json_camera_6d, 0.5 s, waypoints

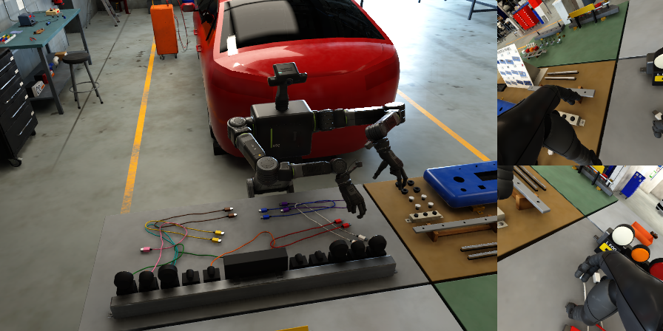R 473 202 1683, 16 80 59, 44 48 -76, 44, tips 15 17 124, 24 76 125, 6 76 125, -10 40 66, -21 39 60. L 599 70 1639, -6 89 46, -76 -34 56, 96, tips 15 12 123, 24 -105 124, 6 -106 125, -10 -40 66, -21 -39 60. Base. Camera 1191, -3 -84 -55
{"right": {"position": [0.473, 0.202, 1.683], "rotation": [0.884, -0.377, 0.277, 0.441, 0.475, -0.761], "gripper": 0.044, "thumb": [0.015, 0.017, 0.124], "index": [0.024, 0.076, 0.125], "middle": [0.006, 0.076, 0.125], "ring": [-0.010, 0.040, 0.066], "little": [-0.021, 0.039, 0.060]}, "left": {"position": [0.599, 0.070, 1.639], "rotation": [-0.652, 0.316, -0.689, -0.756, -0.341, 0.559], "gripper": 0.096, "thumb": [0.015, 0.012, 0.123], "index": [0.024, -0.105, 0.124], "middle": [0.006, -0.106, 0.125], "ring": [-0.010, -0.040, 0.066], "little": [-0.021, -0.039, 0.060]}, "base": [0.000, 0.000, 0.000]}

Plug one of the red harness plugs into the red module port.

{"right": {"position": [0.433, 0.212, 1.677], "rotation": [0.901, -0.355, 0.248, 0.404, 0.486, -0.775], "gripper": 0.044, "thumb": [0.015, 0.017, 0.124], "index": [0.023, 0.076, 0.125], "middle": [0.006, 0.077, 0.125], "ring": [-0.010, 0.040, 0.066], "little": [-0.021, 0.039, 0.059]}, "left": {"position": [0.599, 0.070, 1.639], "rotation": [-0.652, 0.316, -0.689, -0.756, -0.340, 0.559], "gripper": 0.096, "thumb": [0.015, 0.012, 0.123], "index": [0.024, -0.106, 0.124], "middle": [0.006, -0.106, 0.125], "ring": [-0.010, -0.040, 0.066], "little": [-0.021, -0.039, 0.059]}, "base": [0.000, 0.000, 0.000]}
